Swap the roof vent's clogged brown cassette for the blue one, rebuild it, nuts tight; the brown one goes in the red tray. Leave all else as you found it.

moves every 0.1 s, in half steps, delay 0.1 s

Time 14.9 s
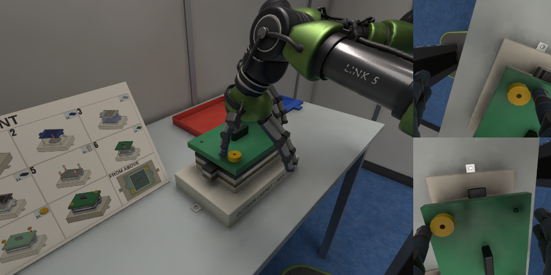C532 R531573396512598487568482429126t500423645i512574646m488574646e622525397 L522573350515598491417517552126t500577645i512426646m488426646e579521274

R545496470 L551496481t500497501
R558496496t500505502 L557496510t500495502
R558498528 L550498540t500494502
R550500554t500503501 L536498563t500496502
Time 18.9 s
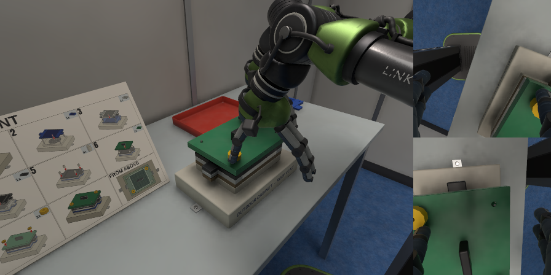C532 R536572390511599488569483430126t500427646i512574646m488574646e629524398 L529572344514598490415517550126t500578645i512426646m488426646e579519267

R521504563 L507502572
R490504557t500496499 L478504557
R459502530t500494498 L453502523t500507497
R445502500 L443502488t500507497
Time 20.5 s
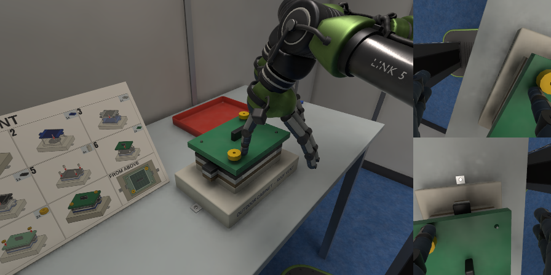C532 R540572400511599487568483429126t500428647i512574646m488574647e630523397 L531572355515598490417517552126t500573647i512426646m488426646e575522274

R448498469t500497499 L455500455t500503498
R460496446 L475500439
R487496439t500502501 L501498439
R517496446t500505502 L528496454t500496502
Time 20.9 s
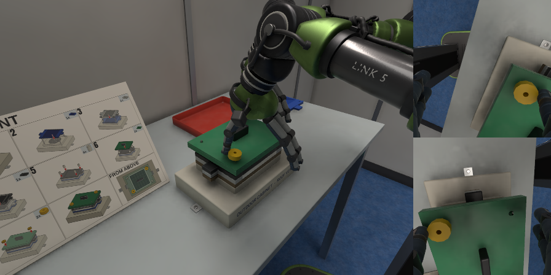C532 R531572396512599488567483428126t500420643i512574646m488574647e622525397 L523572349515598491417518552126t500580643i512426646m488426646e579521273

R544496472t500506502 L547496481t500495503
R559498500t500506503 L555496513
R558500528t500506502 L544498543t500497502
R550502554t500503501 L527498562
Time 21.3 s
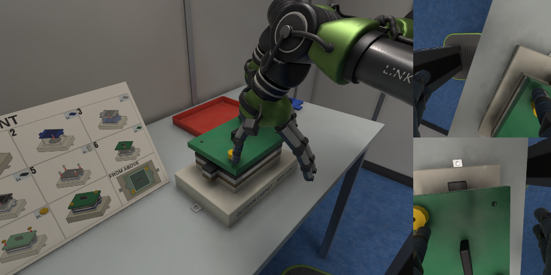C532 R536571390511599487570483430126t500427646i512574646m488574647e628524398 L530572345515598491416518552126t500573647i512426646m488426646e579519268

R523506563t500498499 L501500563
R489504555t500496499 L474500549t500505498
R460502527t500495499 L453502519t500507497
R443500502t500497499 L443502490
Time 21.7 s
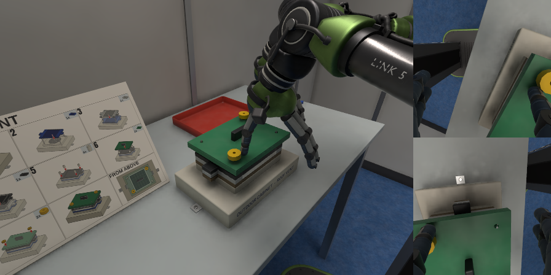C532 R540572400511599487568483429126t500427646i512574646m488574647e630523397 L530572355515598491417517552126t500573647i512426646m488426646e575522274

R442500496 L444502480t500503498
R449498499 L451500484
R468498504 L467498496t500499500
L484498501t500498500
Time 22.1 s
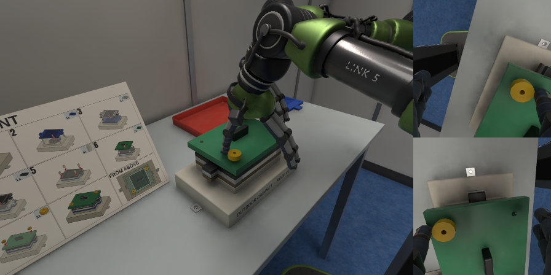C532 R530572400512599488568483429126t500425645i512574646m488574647e621525396 L521572353515598491417518552126t500577645i512426646m488426646e576522278

R497500505 Lt500498501
L500500502
hold
hold
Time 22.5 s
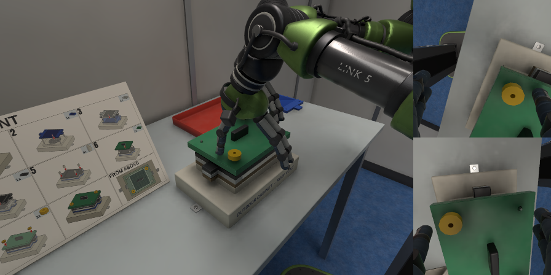C532 R529572401512599487568483429126t500425646i512574646m488574647e620525396 L520572353515598491417518552126t500575645i512426646m488426646e576523279

hold
R507500470 L514498475
R514500445 L526498453500498502500
R525498435 L539498446
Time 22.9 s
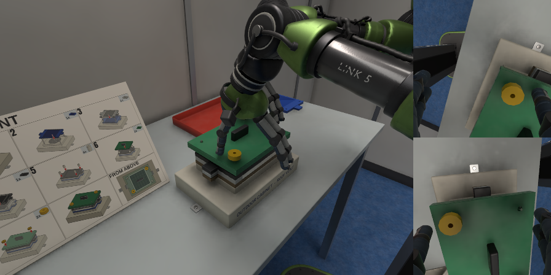C532 R530572399512599487568483429126t500425646i512574646m488574647e621525397 L520572352515598491417518552126t500575646i512426646m488426646e578522276

R535496445 L547498457
R548496471 L552498485
R558498496500500498500 L556498508
R556500506 L552498519
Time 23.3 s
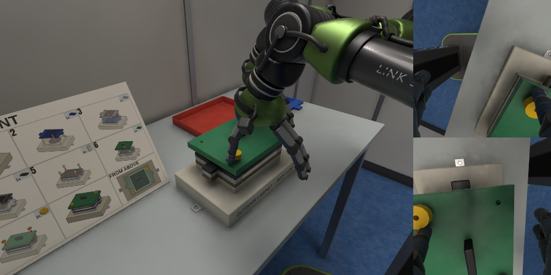C532 R535572390511599488569483429126t500425646i512574646m488574647e626524398 L527572345514599491416517551126t500575646i512426646m488426646e580519268

R549502516 L545498526
R532502533 L526500542
R515502552 L504500554
R491500554 L479500551
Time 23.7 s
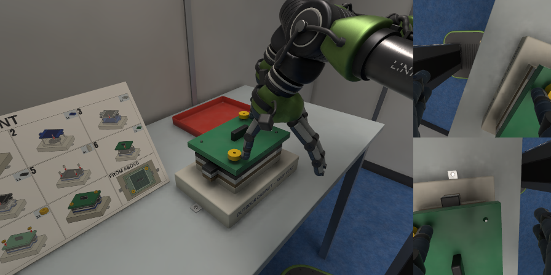C532 R542572392512599488568483429126t500425646i512574646m488574647e632523399 L534572349514599491416517551126t500574646i512426646m488426646e577519267

R469500542 L459502532
R450500517 L448502503
R445502498 L444502484
R442500496 L446502481
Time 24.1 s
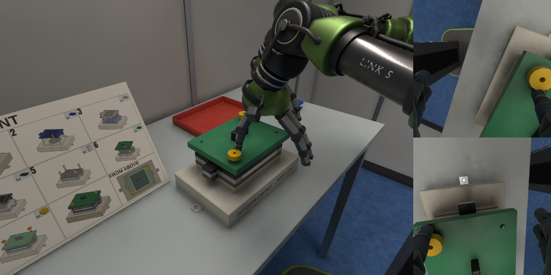C532 R539572400512598487568482429126t500425646i512574646m488574647e629524397 L529572355514599491416517552126t500575645i512426646m488426646e574522274

R449500499 L449502487
R466500502t500503501 L464500494
R482498503
R494498503
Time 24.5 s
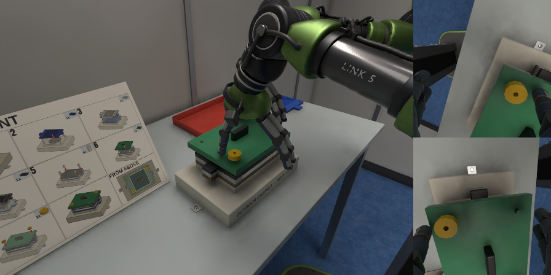C532 R530572400513598488568482429126t500425645i512574646m488574647e620525396 L520572353515599491416517552126t500575645i512426646m488426646e575523279

Rt500499500
Rt500499500
hold
hold
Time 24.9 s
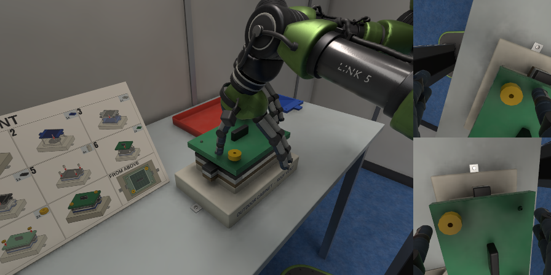C532 R529572400512598488568482429126t500425645i512574646m488574647e620525396 L520572353514599491416517552126t500575645i512426646m488426646e575523279

R497494505500504500500t500505500i500495500m500495500 L496494503t500496500i500505500m500505500
R492490510502506502500t500512500i500488500m500488500 L491490506502502500500t500488500i500513500m500513500
R488486514502510502500t500511500i500488500m500488500 L486486511t500488500i500512500m500512500
R489484516504516501500t500511500i500489500m500489500 L484486511502502502500t500489500i500512500m500511500
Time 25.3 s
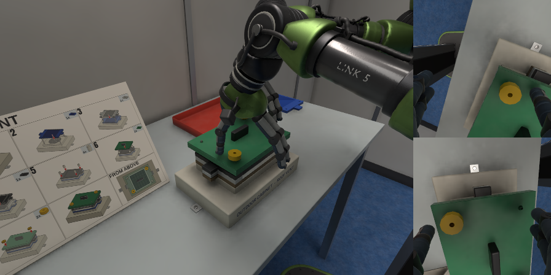C532 R528571401512599488567483427116t500433646i512566647m488566647e619525396 L519571354514599491416517552115t500567646i512435647m488435647e575523280

R491484516504526501500t500511500i500489500m500489500 L484488513503506506500t500489500i500512500m500512500
R492486514506536501500t500511500i500489500m500489500 L484490515505510507500t500489500i500512500m500512500
R494490513509542503500t500510500i500489500m500489500 L483492517506514509500t500489500i500512500m500512500
R494494513509546503500t500511500i500489500m500489500 L483494517508514509500t500489500i500512500m500512500
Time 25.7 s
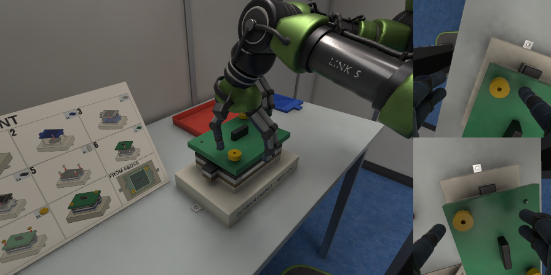C532 R526569404509599489555485418089t500446646i512552647m488552647e616525396 L516570356512599493418514555087t500554646i512449647m488449647e574523282

R494498513509546505500t500511500i500489500m500489500 L486502515508514509500t500489500i500512500m500512500
R494502513509546505500t500511500i500489500m500489500 L488510512505512507500t500489500i500512500m500512500
R494508513507546503500t500511500i500488500m500488500 L492518510505510507500t500489500i500512500m500512500
R496510513507546503500t500512500i500488500m500488500 L492520510503508508500t500488500i500510500m500511500
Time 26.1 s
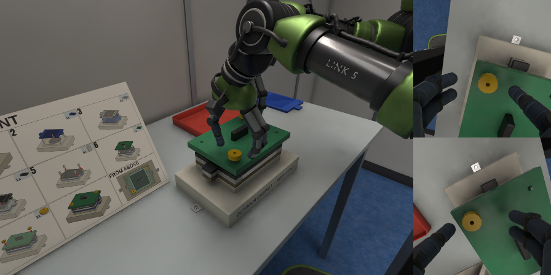C532 R525569406505600492532491406063t500459646i512539647m488539647e613525396 L513570359507600495422508562060t500540646i512463647m488463647e574523282

R494514513507544503500t500503499i500498499m500498499 L495520507503506506500t500495500i500505500m500505500
R496516511505540503500t500515497i500489498m500489498 L499518504t500494500i500504500m500504500
R497518509505530503500t500503499i500498499m500498499 L500516502t500494498i500505499m500505499
R501520504503520504500t500514496i500489498m500489498 L502516500t500497500i500502500m500502500
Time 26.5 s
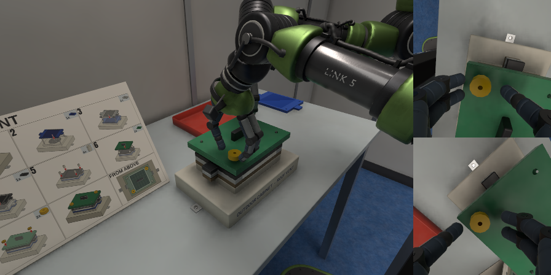C532 R524572408501600494509494401040t500472645i512529646m488529646e610525396 L512573360504600497424505564043t500531646i512471647m488471647e574523282

R500520502502512502500t500498501i500500501m500500501 Lt500499500
R502520500t500506499i500495500m500495500
R500514500t500494502i500503501m500503501 L502502500
hold
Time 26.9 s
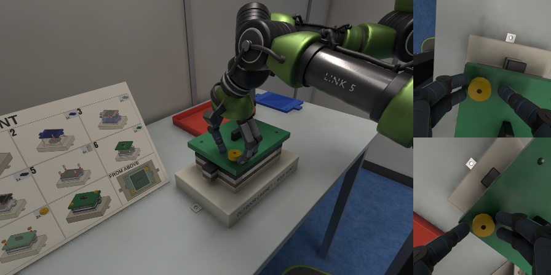C532 R524575409500600495502495400032t500476644i512525646m488525646e610525396 L512575360504600497424505565039t500529646i512472647m488472647e574523281

hold
hold
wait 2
R504500499t500504500i500496500m500496500 Lt500495500i500505500m500505500
L504500497
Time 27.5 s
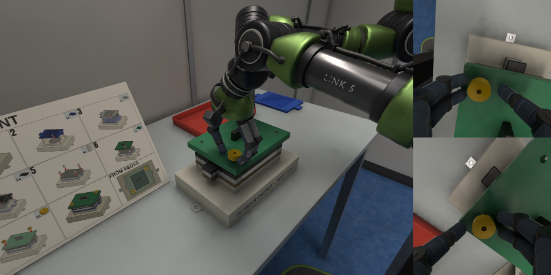C532 R523576409500600495501495400039t500471645i512527646m488527646e610525396 L512575360504600497424505565039t500529646i512473647m488473647e574523281

R504500501t500504500i500496500m500496500 Lt500495500i500505500m500505500
R502500502498502500500t500504500i500496500m500496500 Lt500495500i500505500m500505500
Rt500504500i500496500m500496500 L502500500t500495500i500505500m500505500
R502500500500498500500t500504500i500496500m500496500 L502500500500498500500t500495500i500505500m500505500
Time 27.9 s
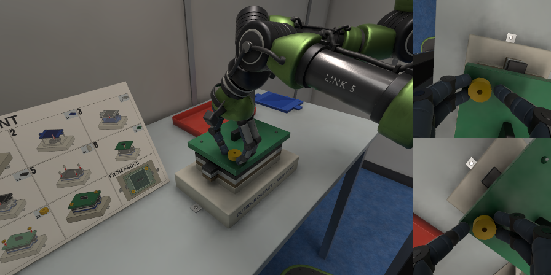C532 R524576409500600495501495400031t500476645i512523646m488523646e610525396 L512576360504600497424505565028t500523646i512478647m488478647e574523281

R502498498500482500500t500504500i500496500m500496500 L502500500500482500500t500495500i500505500m500501500
R502498498500460500500t500504500i500501500m500501500 L502500500500462500500t500497499i500502499m500503499
R502500500500436500500t500501500i500499500m500499500 L502500498500436500500t500493497i500505498m500506498
R502500500500418500500t500505498i500496499m500496499 L502500498500418500500t500490496i500508497m500509497
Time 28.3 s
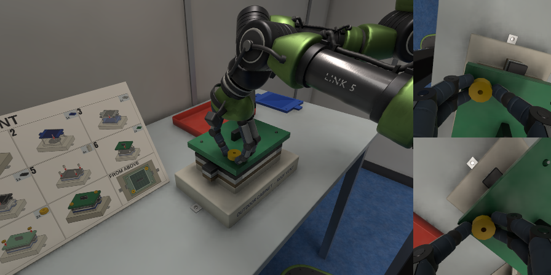C532 R523576409501600494513494401025t500479646i512521647m488521647e612525396 L512576360505600497417505555022t500520646i512481647m488480647e573523282

R502500498500406502500t500508497i500492498m500492498 L502498498500406500500t500490496m500509497
R502498498500400502500t500509496i500492497m500492497 L502498498500400500500t500490496i500509497m500510497
R500498498500400502500t500510497i500492498m500491498 L502498498500398502500
R502498498500402502500m500492498 L502498498498400502500m500509497
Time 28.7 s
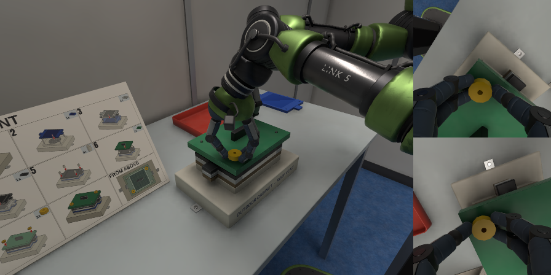C532 R523576409504600495561494421022t500480645i512519646m488519646e619525396 L512576360506600500400506506021t500519645i512481646m488481647e570524285

R500498498500408502500t500510497 L502498500498408502500
R502498500500422502500 L502498500500422500500
R500496500500446502500 L502496500500446500500
R502494500 L502494500
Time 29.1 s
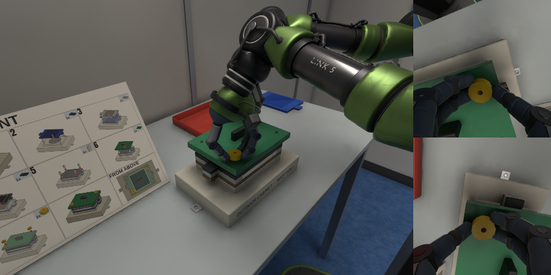C532 R523576409506600497591494459022t500480645i512519646m488519646e622525395 L512576360505600503409505458021t500519645i512481646m488481646e566525290

R502494500 L502492500
R502494500 L502492500
R502494500
hold
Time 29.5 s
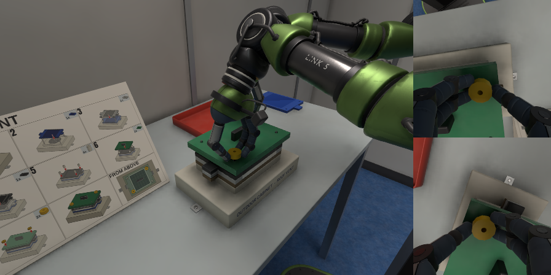C532 R523575409505600498594494467022t500480645i512519646m488519646e622525395 L512575360505600503413505451021t500519645i512481646m488481646e566525291

hold
hold
R502478498 L502476498
R504454497 L501450496500502500500
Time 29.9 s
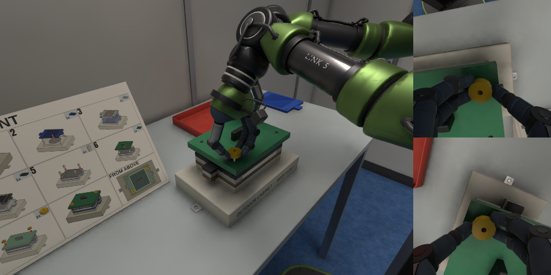C532 R523574409505600498594494467022t500480645i512519646m488519646e622525395 L512574360505600503413505451021t500519645i512481646m488481646e566525291

R504418497 L501416486500512500500
R513396496500504500500 L505400471500526500500
R550400483500512500500 L508424442498550500500
R594422469500524498500 L510468417498568500500
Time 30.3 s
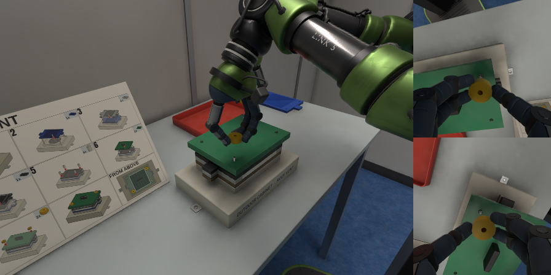C532 R525560408505600498593495465022t500480645i512519646m488519646e622525395 L512560356505600502408505462021t500519645i512481646m488481646e568525289

R632458456500532498500 L509536405498578500500
R648492451500536498500 L510592407500578500500
R640540455500534498500 L510634419500570500500
R620586464500530498500 L510658429500560500500
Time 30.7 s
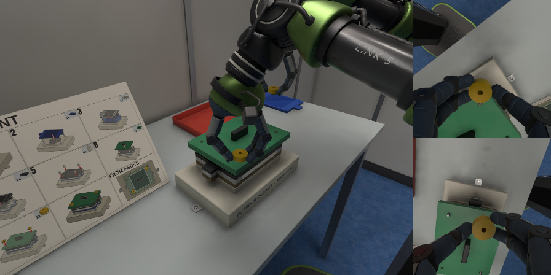C532 R547557401505600497585494448022t500480645i512519646m488519646e643520397 L513571341506600499400506504021t500519645i512481646m488481646e581521274

R599620472500526498500 L508670440500552500500
R587638476500522498500 L506672444502546500500
R581646475500522498500 L504656457502536500500
R579648476500520498500 L504632467502526502500
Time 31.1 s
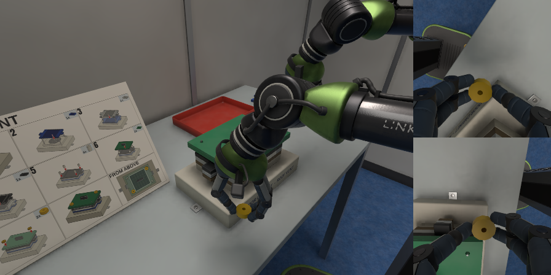C532 R562578396506600496577493437022t500480645i512519646m488519646e656513406 L514598332506600497405507531021t500519645i512481646m488481646e590518273

R579646476500520500500 L503596481
R575640476498518500500 L502564489
R558624482498514500500 L502536498
R536604487498510500500 L500516500500500500500
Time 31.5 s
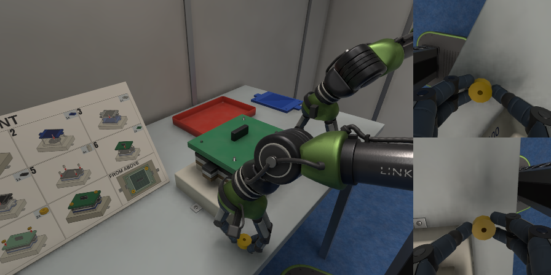C532 R574601393505600495570493429022t500480645i512519646m488519646e656512417 L515610329505600497407506537021t500519645i512481646m488481646e590519276

R519578493 L500506500
R509554496
hold
R500512500
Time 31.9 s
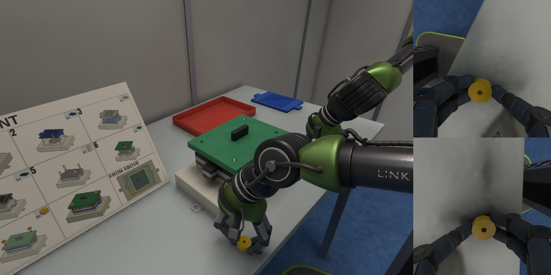C532 R576611392505600495569493428022t500481645i512519646m488519646e652513418 L515611330505600497407506537020t500519645i512481646m488481646e589519276

hold
hold
R500504498500500498500
hold
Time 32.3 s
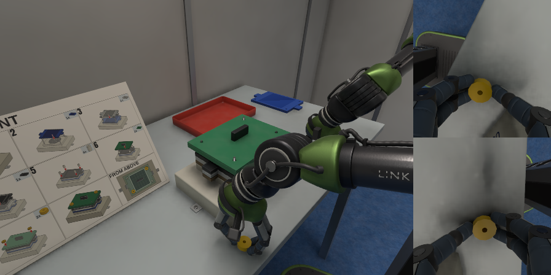C532 R576611392505600495569493428021t500481644i512519647m488520647e652513418 L515611330505600497407506537020t500519645i512481646m488481646e589519276

hold
R502504498
hold
Rt500504499i500496499m500495499 Lt500495499i500505499m500505499
Rt500501500i500500501m500500501 Lt500501500i500501500m500501500
Rt500499500i500501500m500501500 Lt500502500i500499500m500499500
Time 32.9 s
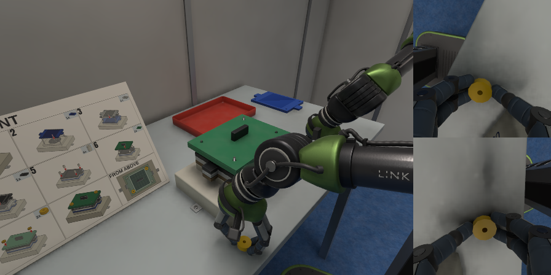C532 R576611392505600496569493427022t500481644i512520647m488520647e652513418 L515611330505600497407506537021t500519645i512481647m488480647e589519276

Rt500497500i500502499m500502499 Lt500503500i500497500m500497500
R500492498t500496500i500503499m500503499 L498488500t500504500i500496499m500496499
R500468500t500490501i500508499m500508499 L498464500t500509501i500491500m500492500
R498436502500500500500t500488502i500508500m500508500 L499430504500502500500t500509501i500492500
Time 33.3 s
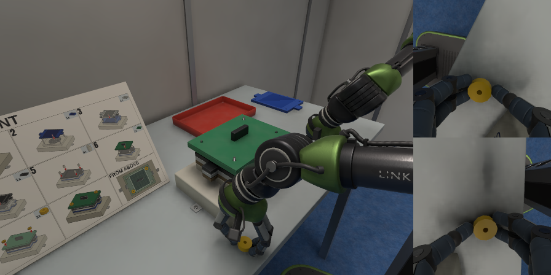C532 R577611392505600495569493428028t500478644i512523647m488524647e652513419 L515610330505600497407506537028t500522645i512477646m488477646e590519275

R497404505t500493501i500505500m500505500 L502398512m500495500
R498378511 L502370524500506500500
R495354515 L504348534500508500500
R492340522 L503336542500510498500
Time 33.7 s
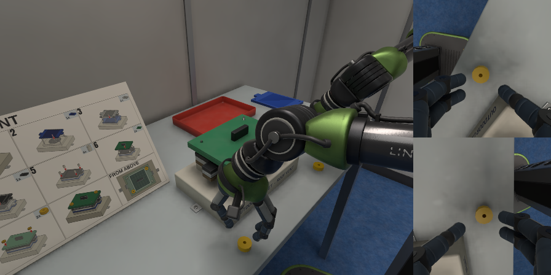C532 R576595393505600495569493427043t500469645i512529646m488530647e659509419 L515594332505600497408506538042t500530645i512471647m488471647e592517272

R487334529502500502500 L504330546500510498500
R479356544 L504336548500510498500
R470400570503500504500 L504348548500512498500
R460442593505500503500 L505362552500512498500
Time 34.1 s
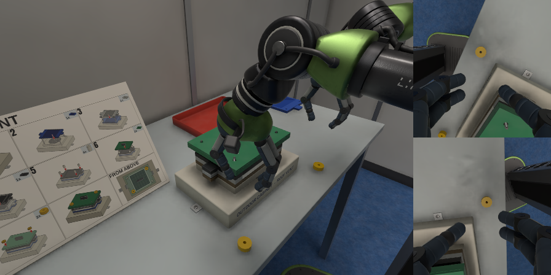C532 R574571398504600496569494427043t500470645i512529646m488530647e666507409 L515567339505600497410506543042t500530645i512470647m488471647e586519272

R453472610505500505500 L505376572500518498500
R447486623507500507500 L505388599500522498500
R454494616 L507416631500530498500
R463498598507500505500 L509448655499534496500
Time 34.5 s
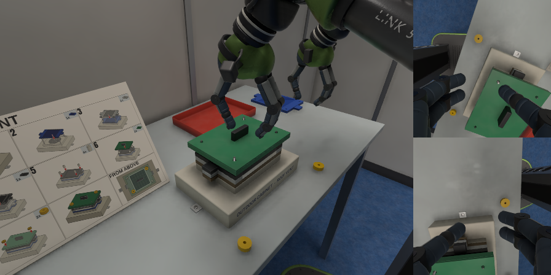C532 R567566413502600497569496427043t500470645i512529646m488530647e662510387 L516549349505600496414506551042t500530645i512470647m488471647e577522279

R477500565 L511494665499536496500
R490500534 L512536660499536496500
L512586624500528498500
L509628576502518498500
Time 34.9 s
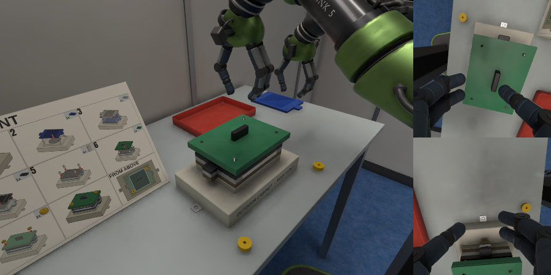C532 R561565426500600499569499427043t500469645i512529646m488530647e652514378 L517546378506600494427509568042t500530645i512470647m488471647e561525300

L506644533502510500500
L503640508
L502612498
R500500498 L501582494
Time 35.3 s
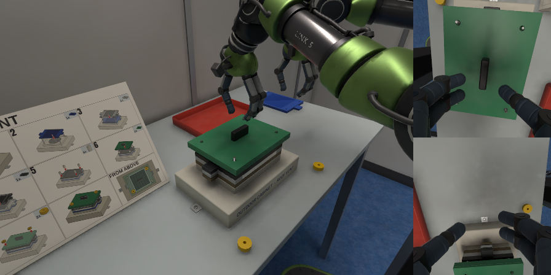C532 R562565426500600500569500427043t500469645i512529646m488530647e652514378 L518565385506600493432509572042t500530645i512470647m488471647e562525299

L501548496
L502524498
L502510498
hold
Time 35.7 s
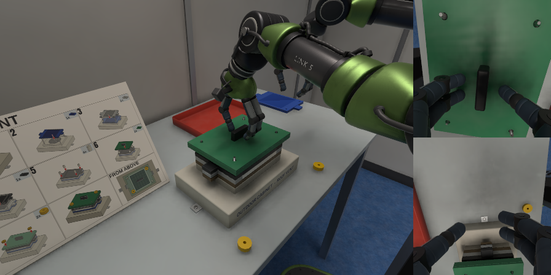C532 R562565426500600500569500427043t500469645i512529646m488530647e652514378 L518576385506600494432509573042t500530645i512470647m488471647e563525297

hold
hold
hold
hold
R500500498 L500500500
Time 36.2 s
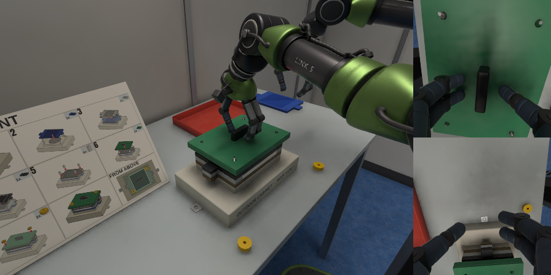C532 R562565426500600500569500427043t500469645i512529646m488530647e652514378 L518576384506600494432509573042t500530645i512470647m488471647e563525297

R499500496
hold
L500498498
hold
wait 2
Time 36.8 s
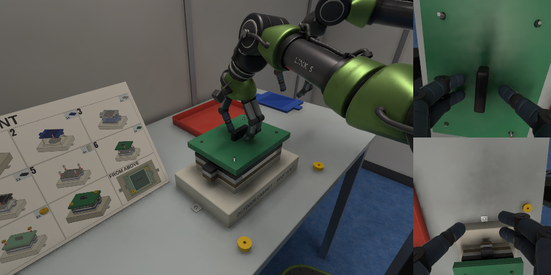C532 R561566426500600500569500427043t500469645i512529646m488530647e652514378 L518576384506600494432509573042t500530645i512470647m488471647e563525297

L500500500500498500500t500495500i500505500m500505500
hold
Lt500495500i500505500m500505500
L502500498t500495500i500505500m500505500
Lt500495500i500505500m500505500
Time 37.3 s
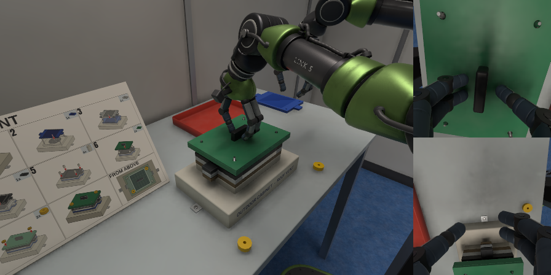C532 R561566426500600500569500427043t500469645i512529646m488530647e652514378 L518576385506600494431509572032t500525645i512475647m488476647e563525297

Lt500495500i500505500m500505500
Lt500495500i500505500m500505500
Lt500495500i500505500m500505500
Lt500495500i500505500m500505500
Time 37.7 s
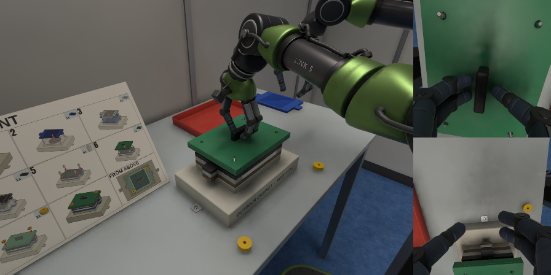C532 R561566426500600500569500427043t500469645i512529646m488530647e652514378 L518576384506600494431509572022t500520645i512480647m488481647e563525297

Lt500495500i500505500m500505500
Lt500495500i500505500m500505500
Lt500495500i500505500m500502500
Lt500494498i500505498m500505498
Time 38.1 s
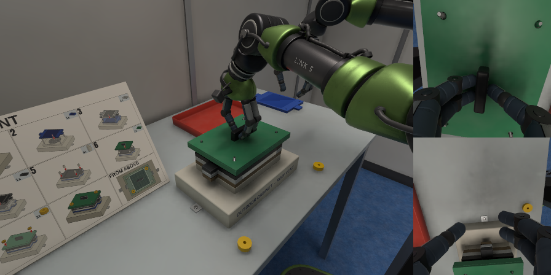C532 R561565426500600500569500427043t500469645i512529646m488530647e652514378 L518576384506600494431509572011t500514646i512486647m488486647e563525297

Lt500483491i500514494m500514494
L500498498t500472483i500522489m500523489
L500494498t500470481i500525487m500525487
L502482498i500526487m500526487
L502472500
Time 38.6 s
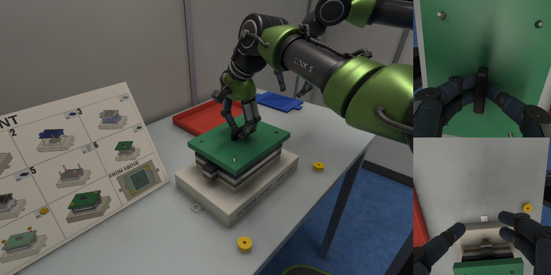C532 R561566426500600500569500427043t500469645i512529646m488530647e652514378 L518576384506600494431509572007t500511644i512487646m488487646e563525297

L502464500
L502460500t500472483
L502454498
L500446498500498500500
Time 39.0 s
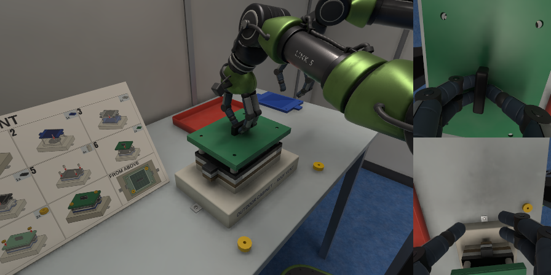C532 R561566426500600500569500427043t500469645i512529646m488530647e652514378 L518571384506600494431509572007t500511644i512487646m488487646e563525298

L490424488500490500500
L475406472500478500500
L449418444500456502500
L426448418501434504500
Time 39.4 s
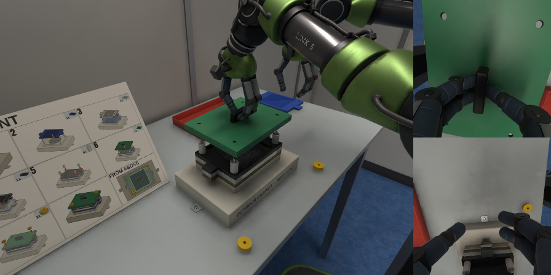C532 R561566426500600500569500427043t500469645i512529646m488530647e652514378 L515559382506600495426508567007t500511644i512487646m488487646e562525299

L411478398501418504500
R500498498 L403492389500412502500
L400498386500410502500
L398500386500410502500
